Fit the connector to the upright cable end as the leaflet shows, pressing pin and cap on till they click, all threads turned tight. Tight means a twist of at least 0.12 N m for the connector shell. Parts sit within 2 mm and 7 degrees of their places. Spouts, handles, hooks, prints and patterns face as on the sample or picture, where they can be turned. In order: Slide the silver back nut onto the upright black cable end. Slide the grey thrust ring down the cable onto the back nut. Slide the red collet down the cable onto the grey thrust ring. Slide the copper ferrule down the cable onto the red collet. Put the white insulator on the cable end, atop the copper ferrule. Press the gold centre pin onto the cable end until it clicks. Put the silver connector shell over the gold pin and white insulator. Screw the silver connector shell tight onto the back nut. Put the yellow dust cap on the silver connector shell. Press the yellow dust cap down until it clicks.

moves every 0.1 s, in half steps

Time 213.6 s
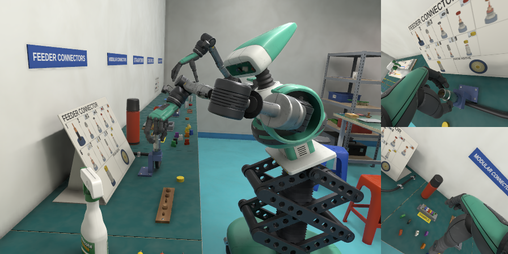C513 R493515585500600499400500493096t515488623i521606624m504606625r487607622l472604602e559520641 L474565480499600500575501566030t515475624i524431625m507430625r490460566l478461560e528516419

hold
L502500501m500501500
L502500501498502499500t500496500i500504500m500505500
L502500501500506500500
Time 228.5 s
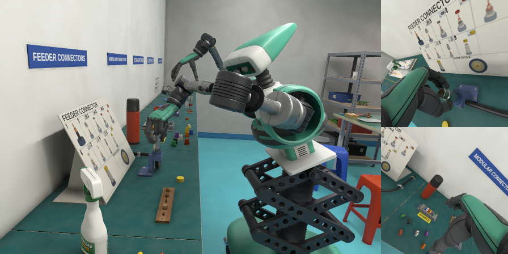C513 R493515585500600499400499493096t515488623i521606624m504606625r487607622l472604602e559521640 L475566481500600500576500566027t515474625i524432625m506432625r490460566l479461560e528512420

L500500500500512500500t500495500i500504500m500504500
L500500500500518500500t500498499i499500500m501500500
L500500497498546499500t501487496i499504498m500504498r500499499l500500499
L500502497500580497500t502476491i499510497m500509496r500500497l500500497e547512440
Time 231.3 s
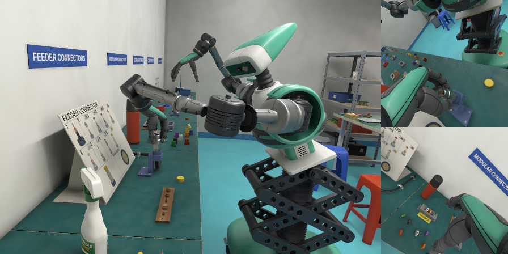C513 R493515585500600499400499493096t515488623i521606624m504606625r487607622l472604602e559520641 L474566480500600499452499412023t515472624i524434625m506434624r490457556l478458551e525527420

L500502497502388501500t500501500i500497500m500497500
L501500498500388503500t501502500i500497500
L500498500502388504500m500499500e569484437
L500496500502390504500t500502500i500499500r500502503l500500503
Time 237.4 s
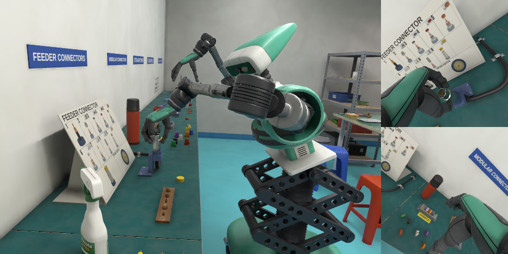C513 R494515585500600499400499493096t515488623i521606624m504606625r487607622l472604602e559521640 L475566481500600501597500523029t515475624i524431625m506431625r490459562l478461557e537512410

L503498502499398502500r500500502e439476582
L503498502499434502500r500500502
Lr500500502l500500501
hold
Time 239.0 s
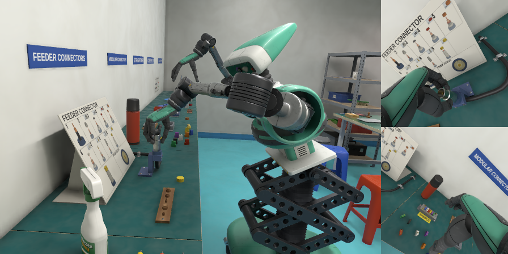C513 R494515585500600499400499493096t515488623i521606624m504606625r487607622l472604602e559521640 L475566481501600500599499516019t516472624i523437625m506439625r490460564l479461558e539513408

L500500497500594497500t502470488i498515495m500513494r500500497
L500502497501596498500t502469487i498516494m500514493l501500498e534528468
L500502497502596497500r500500497l500500498
L500502497501596496500t501470488l500500498
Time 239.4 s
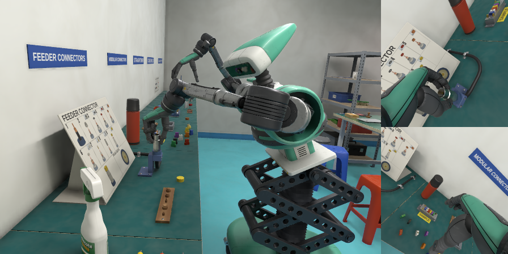C513 R494515585500600499400499493096t515488623i521606624m504606625r487607622l472604602e559521640 L474566481500600499583500444018t516471624i525437625m506439625r490460561l479460555e546519401

L501502498500594497500r500499497l500500498e490520503
L501502498500594497500
L501502498501596496500r500499497l500499498
L503502500501596496500
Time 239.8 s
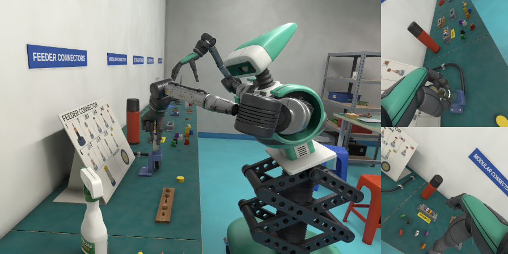C513 R494515585499600499400499493096t515488623i521606624m504606625r487607622l472604602e559521641 L474565480499600499531499405018t516471624i525438625m506438625r490459558l478460553e541524403

L503502500501596496500e445514547
L501502498500596497500r500499499l500499499
L503502500498596496500
L503500500498590496500e443502570
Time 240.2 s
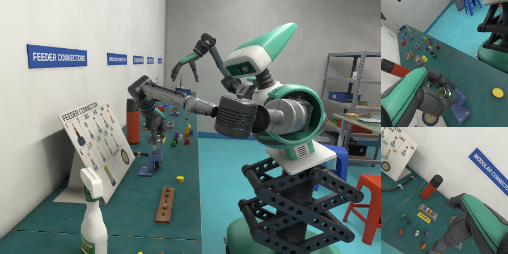C513 R493515585499600499400499493096t515488623i521606624m504606625r487607622l472604602e559520641 L474566481499600500466500406018t517470624i525437625m506439625r490458556l478458551e530526414

L503500500498568496500
L503500500498546499500t498470488r500499499
L501498498500480500500
Lt495470487m500513494
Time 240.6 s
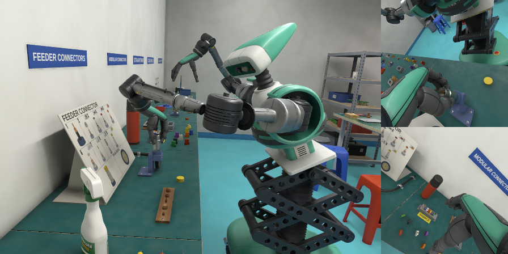C513 R493515585500600499400499493096t515488623i521606624m504606625r487607622l472604602e559521640 L474566481500600500443500418017t520471624i524437625m506440624r490457556l478458551e525527420

L502498497500480500500
L501500498
hold
L501500498500506500500
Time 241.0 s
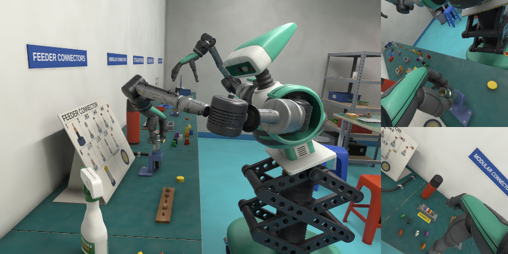C513 R493515585500600499400499493096t515488623i521606624m504606625r487607622l472604602e559521640 L474566481500600501451500413018t518471624i525437625m507439625r490457556l478458551e527527418

L503500500498514499500t496470488
L503500500496522499500
L502500501497526500500
L503500500498524499500
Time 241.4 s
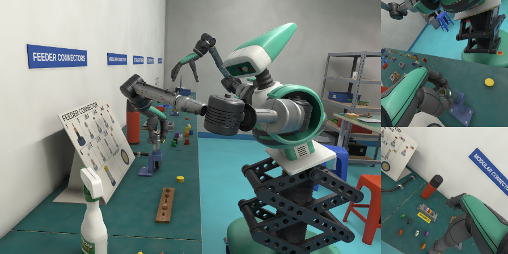C513 R493515585500600499400499493096t515488623i521606624m504606625r487607622l472604602e559521640 L474566481499600500440500420018t519471624i524437625m506439625r490457556l478458551e525527421

L501500498498516499500e491492516
L501498498500494500500t493469487m499513494
hold
hold
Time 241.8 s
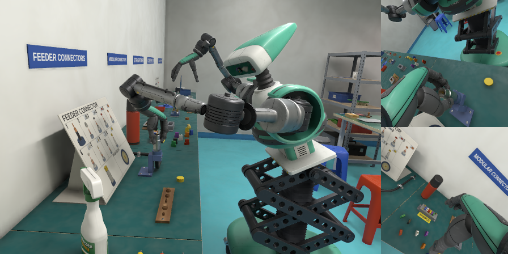C513 R494515585499600499400499493096t515488623i521606624m504606625r487607622l472604602e559521640 L474566481500600501440500420018t518471624i524437625m506439625r490457556l478458551e525526421

L500500500
Lt493470487
Lt495481494i498510497m500508497
L500498500t499497499i500502499m500502499
Lt500501500i500499500m500499500
L500496500t500501500i500499500m500498500
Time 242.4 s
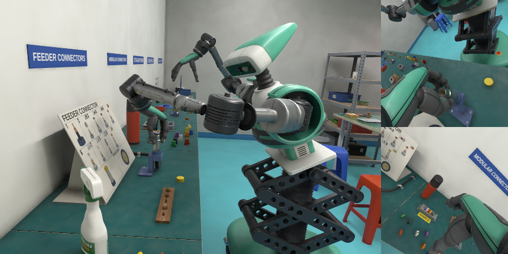C513 R493515585500600499400499493096t515488623i521606624m504606625r487607622l472604602e559521641 L474566481500600500440500420021t519473624i525435625m505438625r490457556l478458551e525526421

Lt499502500i500498500m500498500
L500494500t499502500i500498500m500497500
L502490501t498507500i500493500m500491500r500502502l500501502
L502480501t498511500i499488500m501486500r500501503l501502503
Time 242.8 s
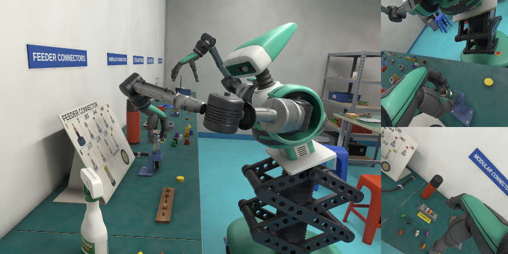C513 R493515585500600499400499493096t515488623i521606624m504606625r487607622l472604602e559521641 L474564481500600500440500420031t518477624i525431625m505432625r490458557l478459552e525526421

L503472500500496500500t498513500i499486500m501485500r500502507l501502506
L509466494500484500500t498509500i499491500
L518470489500472500500
L526480482500464503500m500498500r500500502l500500502
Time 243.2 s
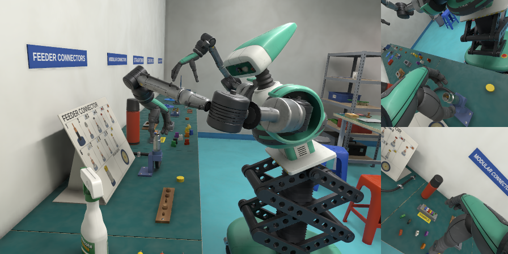C513 R493515585500600499400499493096t515488623i521606624m504606625r487607622l472604602e559521641 L476558479500600500451500413053t516488624i524420625m506419625r490460563l479461557e527524418

L534494478502462501500r500500502l500500502
L535504476500462500500
L535510476500460500500r500500502
L534512478502460501500
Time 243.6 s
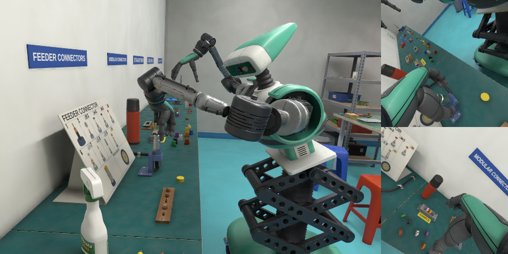C513 R493515585500600499400500493096t515488623i521606624m504606625r487607622l472604602e559521641 L483559475499600499477499403054t515488624i524419625m506419625r490460565l478461559e538525406

L534514478502460501500
L533516480500462500500
L530520480500462500500
L529524482500460500500r500500501e560500467
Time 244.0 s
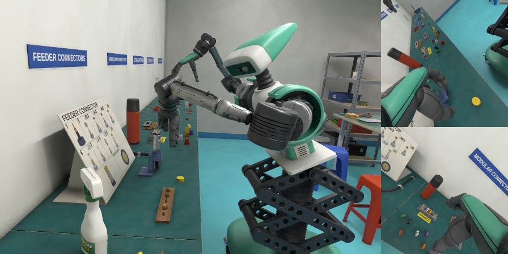C513 R493515585500600499400499493096t515488623i521606624m504606625r487607622l472604602e559521641 L490563471499600499505500400054t515488624i524419625m506419625r490460565l478461559e550527397

L526528482502460501500
L522532484502462501500
L520536487500462500500
L517538488500460500500
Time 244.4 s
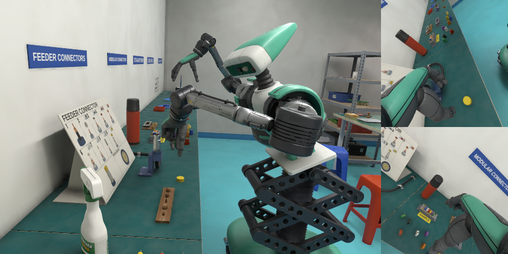C513 R494515585500600499400499493096t515488623i521606624m504606625r487607622l472604602e559521641 L494569468499600500529500404054t515488624i524419625m506419625r490460566l478461559e561529392

L513538490500460500500
L512540491500460500500
L509540494500462500500
L506542495502460501500
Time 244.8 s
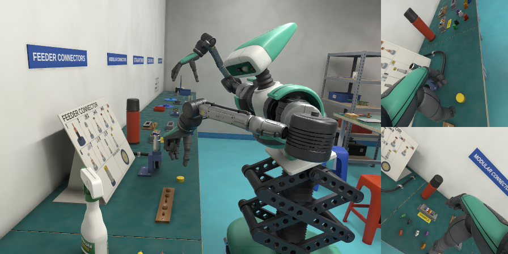C513 R494515585500600499400499493096t515488623i521606624m504606625r487607622l472604602e559521640 L497578466500600500557500418054t515488624i524419625m506419625r490460566l478461559e569531389

L504542495500462503500
L502542497499464502500
L501540498500472500500
L500538500500484500500
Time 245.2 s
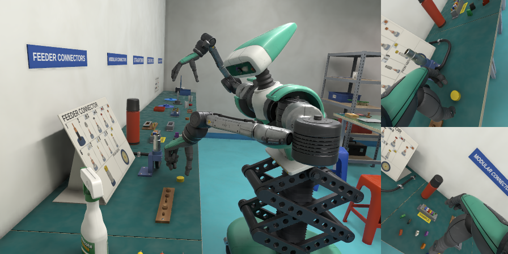C513 R493515585500600499400499493096t515488623i521606624m504606625r487607622l472604602e559521640 L497587466500600500574500433054t515488624i524419625m506419625r490460566l478461559e572533388

L501530498
L502516501
hold
hold
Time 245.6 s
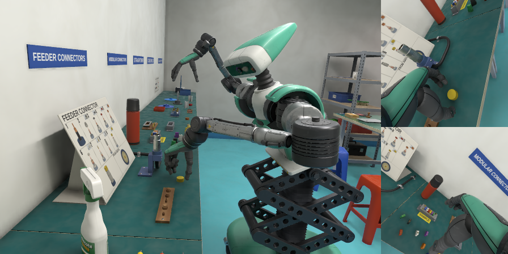C513 R493515585499600499400499493096t515488623i521606624m504606625r487607622l472604602e559521640 L497590466500600499575500434054t515488624i524419625m506419625r490460566l478461559e572533389

hold
L502504501t500495500i500504500m500504500
L503510502i500505500m500505500
L505516506500498500500t500495500i500505500
L505518506t500496500i500505500m500505500
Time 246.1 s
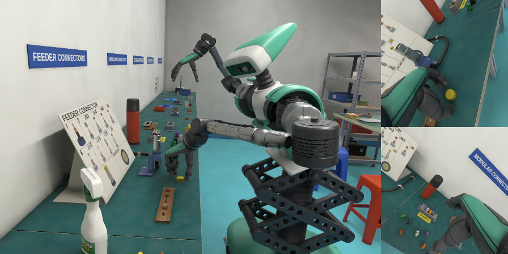C513 R493515585500600499400499493096t515488623i521606624m504606625r487607622l472604602e559521640 L498592466500600499575500434045t515484624i523424625m506423625r490460566l478461559e571534389

L502516504t500496500i500505500m500505500
L502510501t500496500i500505500
L500504500t500496500i500505500m500505500
Lt500496500i500505500m500504500
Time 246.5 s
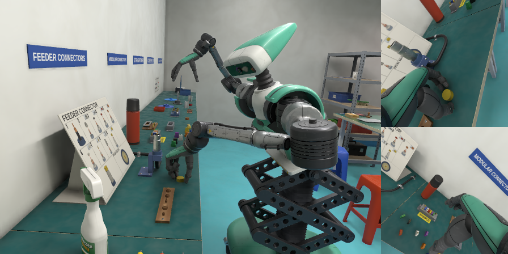C513 R493515585499600499400499493096t515488623i521606624m504606625r487607622l472604602e559521641 L498594467500600500576500434036t516479624i524429625m506428625r490460566l478461559e571534389

Lt499496500i500505500m500504500
Lt499496500i500506500m500504500
Lt500496500i500506500m500504500
Lt500495500i500506500m500504500
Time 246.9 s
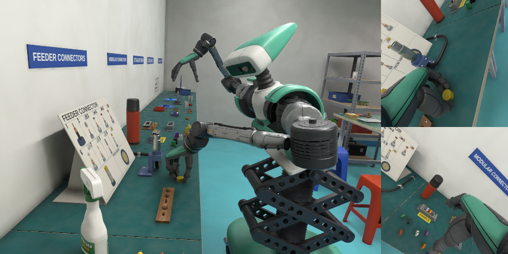C513 R494515585500600499400499493096t515488623i521606624m504606625r487607622l472604602e559521641 L498594467500600500576500434026t515475624i524434626m506434625r490460566l478461559e571534389

Lt500495500i500507499m500504500
Lt500495500i500507499m500504500
Lt500501500i500502499m500505500
Lt501493498i499504499m500502499r500500499
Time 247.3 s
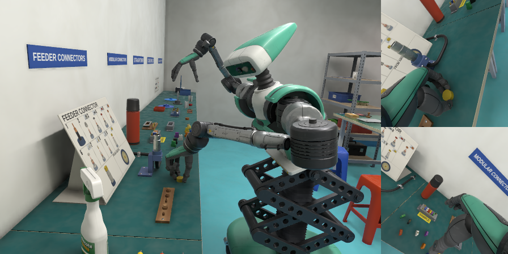C513 R494515585500600499400499493096t515488623i521606624m504606625r487607622l472604602e559521641 L498594467500600500576500434021t515473625i524437626m506437626r490460566l478461559e571534389

L501500498t502486496i498507498m500504498r500500497l501500498
L500488500t502479494i498509497m500505497
L500474500500498500500t502481495m500506497r500500497l501500497
L499452502502492501500i499511497m500507497r500500497
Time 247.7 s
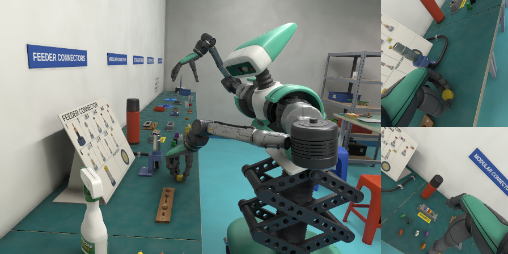C513 R493515585500600499400499493096t515488623i521606624m504606625r487607622l472604602e559521640 L498592467500600500576500435019t515471624i524437626m506437625r490460563l479461557e571534389

L496434502502484501500l500500498
L490422507500476500500i498511497r500500497l500500498e486478502
L483416512500472500500e468474509
L471412518500470500500r499500497l500499498e453470512
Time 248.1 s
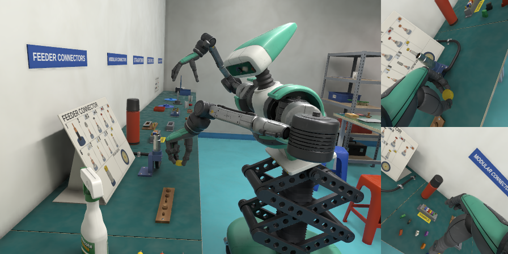C513 R494515585499600499400499493096t515488623i521606624m504606625r487607622l472604602e559521640 L496577468500600500585500447019t515471624i524437626m506437625r491460560l479460554e569530389

L460410523500466500500
L448412529500464500500r500499497l500499498
L441420536499464502500
L436440539499468502500
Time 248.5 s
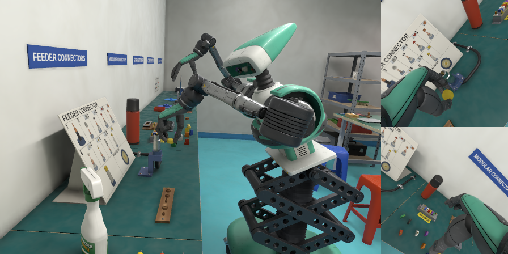C513 R494515585499600499400499493096t515488623i521606624m504606625r487607622l472604602e559521640 L486560474500600500595500469019t515471624i524437626m506437625r490459557l478459552e554523395

L437462538500474503500r499499499l500499499
L450486530502484501500
L466500519
L484504508r500498499
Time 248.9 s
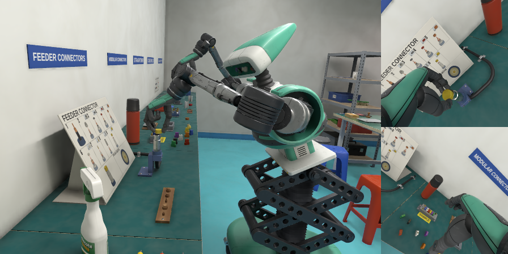C513 R493515585500600499400499493096t515488623i521606624m504606625r487607622l472604602e559521640 L475555480500600500598500481019t515471624i524437626m506437625r490458556l478458551e542520403

hold
hold
hold
L500506500502500501500
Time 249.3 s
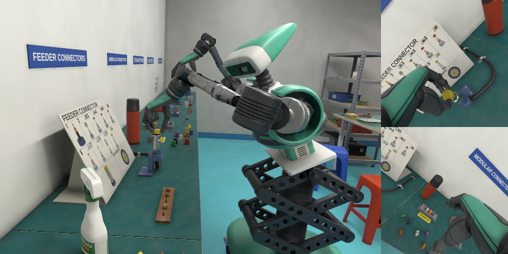C513 R494515585499600499400499493096t515488623i521606624m504606625r487607622l472604602e559521640 L475555480500600500598500481019t515471624i524437626m506437625r490457556l478458551e542520403

L502510501504500501500
L502514501
L502514501e505498496
L500514500
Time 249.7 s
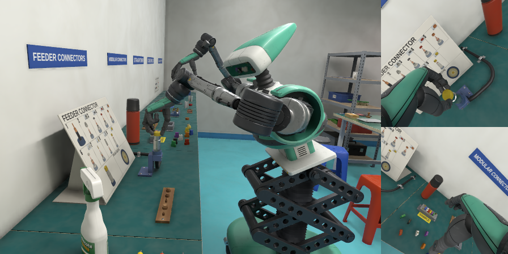C513 R493515585500600499400499493096t515488623i521606624m504606625r487607622l472604602e559521640 L475558481500600502598501481019t515471624i524437626m506437625r490457556l478458551e543521403

L500510500
hold
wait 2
L501502498t501491498i499506499m500504499
Lt500501500i500501500m500501500
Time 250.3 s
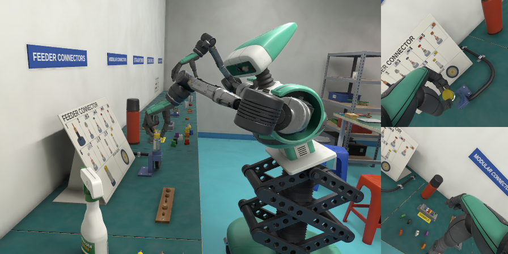C513 R494515585500600499400499493096t515488623i521606624m504606625r487607622l472604602e559520641 L475560481499600502598501481019t515471624i524437626m506437625r490457556l478458551e543521402

Li500499500m500499500
L500500500t500501500i500498500m500498500
Lt500501500i500497500m500497500
L500496500t500502500i500497500m500497500
L500488500t500505500i500494499m500495500r500502504l501502502
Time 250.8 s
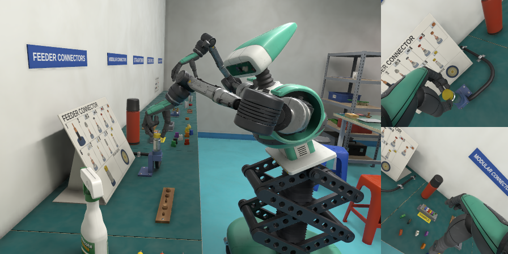C513 R493515585500600499400499493096t515488623i521606624m504606625r487607622l472604602e559520641 L475560480500600502598501481024t515473625i524434626m506435625r490457556l478458551e543521402

L500480500t500503500i499496499r500501503l501502503
L493476502r500502507l501502506
L485476504r500500504
L475484506r500500504
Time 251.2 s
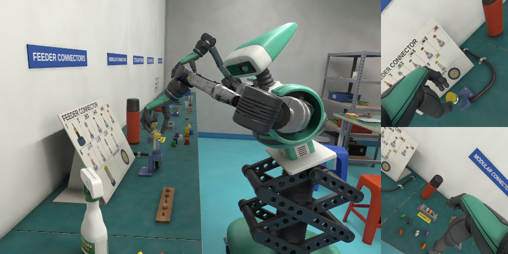C513 R494515585499600499400499493096t515488623i521606624m504606625r487607622l472604602e559520641 L473555481500600502598501481032t515477625i523430625m506430625r490459562l479461557e542519404

L470496507r500500502l500500502
L476508505r500500502l500500502
L489514502
L497514500r500501501
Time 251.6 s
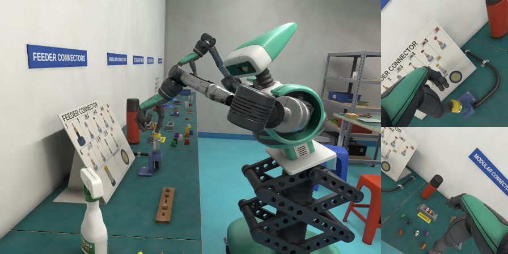C513 R493515585500600499400499493096t515488623i521606624m504606625r487607622l472604602e559520641 L468556482500600502598501481032t515477625i523430625m506430625r490459564l479461559e539520406

L500512500r500501501
L500516500
L500522500t501499500r500501501
L500528500r500500501
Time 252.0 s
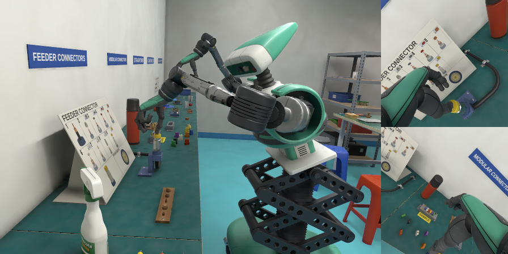C513 R494515585499600499400499493096t515488623i521606624m504606625r487607622l472604602e559520641 L468557482499600503598501481032t514477624i523430625m506430625r490460565l479461559e539520406

L500532497
L500536497
L497540498
L497542498t502499501
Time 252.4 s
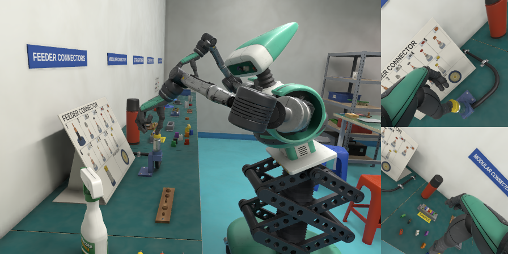C513 R494515585499600499400499493096t515488623i521606624m504606625r487607622l472604602e559520641 L469557482500600503598501481031t514476624i523430625m506430625r490460566l479461559e539521406

hold
L497530498t503499501
L497516498
L497500498t504500501e505494496
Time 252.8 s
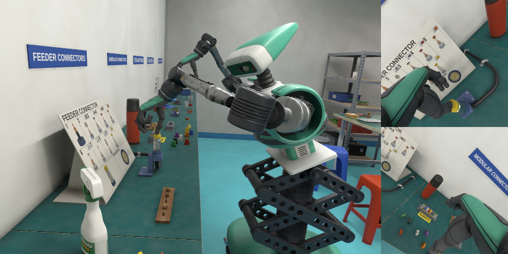C513 R494516585499600499400499493096t515488623i521606624m504606625r487607622l472604602e559521641 L469557482501600502598500481031t514476624i523430625m506430625r490460566l479461559e538521406

L498488499t503499501e508486496
L500486500t503499501e503492500
L503488500t499500500e505494496
Le501502498
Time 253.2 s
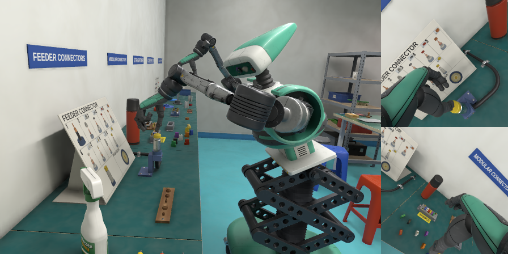C513 R494515585500600499400499493096t515488623i521606624m504606625r487607622l472604602e559521640 L468555482500600502598500481031t517476625i523430625m506430625r490460566l479461559e539519406

hold
hold
L502492501t499503500i500498500m500498500
L502482501t499508500i500492500m500492500
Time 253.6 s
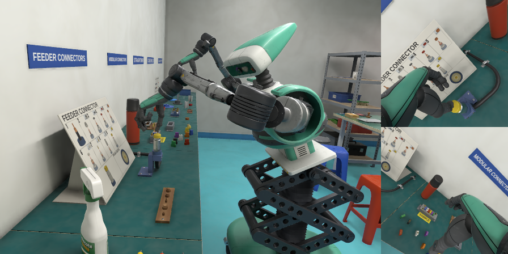C513 R494515585499600499400499493096t515488623i521606624m504606625r487607622l472604602e559521640 L468555482500600502598501481032t516476625i523430625m506430625r490460566l479461559e539519406

L503466500t499513500i500487500m500487500
L508452499501500498500t500517500i500484500m500483500
L518442496t500518500i500483500m500482500
L529440494t500519500i500484500m500482500
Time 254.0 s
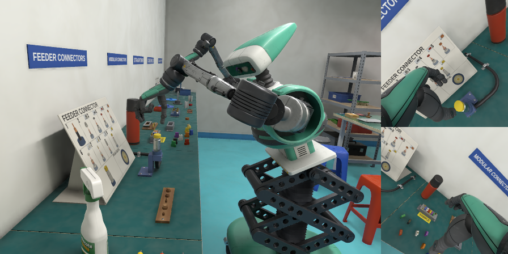C513 R493515585499600499400499493096t515488623i521606624m504606625r487607622l472604602e559521640 L470546482500600503598501481067t515494625i523412626m506412625r490460566l479461559e539516406

L536446492t500518498i500486500m500482500e516478492
L538454493t500512498i500491500e520476493
L531470496i500492498e516486492
L520482497i500496499
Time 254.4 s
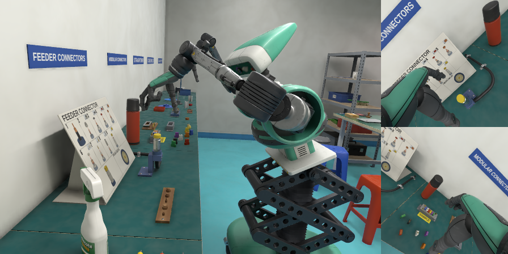C513 R494515585499600499400499493096t515488623i521606624m504606625r487607622l472604602e559521640 L477536480500600503598501481096t515511623i524397625m507394625r490460566l479461559e543512405

L510494497
hold
hold
hold
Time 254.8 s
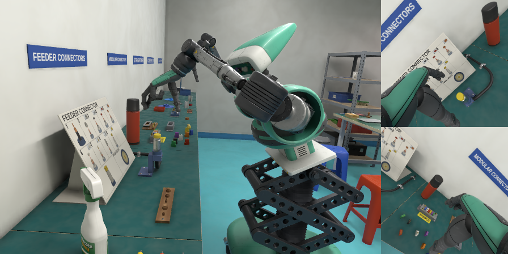C513 R493515585500600499400499493096t515488623i521606624m504606625r487607622l472604602e559521640 L478535480500600503598500481096t515512623i524395624m507394625r490460566l479461559e544512404

hold
hold
hold
L500498500
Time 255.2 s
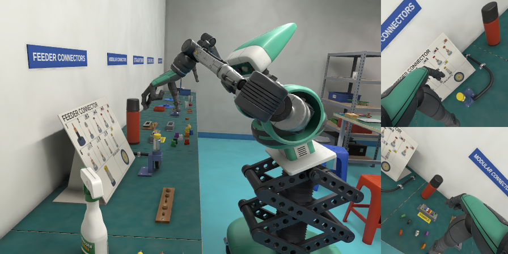C513 R493515585499600499400499493096t515488623i521606624m504606625r487607622l472604602e559521640 L478535480500600503598500481096t515512623i524394624m507394625r490460566l479461559e544512404

hold
hold
hold
hold
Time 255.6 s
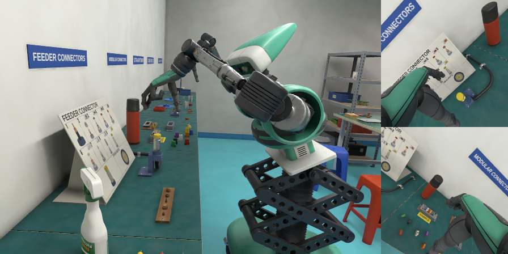C513 R494515585499600499400499493096t515488623i521606624m504606625r487607622l472604602e559521640 L478535480500600503598500481096t515512623i524394624m507394625r490460566l479461559e544512404

done
